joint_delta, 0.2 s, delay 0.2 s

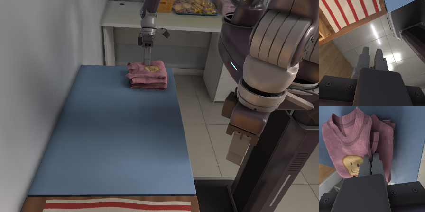R joints 44 70 5 87 30 43 -71, 371 -381 847, 0 47 -88, 0 -88 -47, 7. L joints 46 -6 36 127 0 24 -80, 221 352 1050, 0 0 -100, -57 -82 0, 15. Torso joints 806. Base. Camera 410 660 1391, -9 -79 -60, -100 5 7

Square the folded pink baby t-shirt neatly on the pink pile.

R504502499497501503502499 B500500500
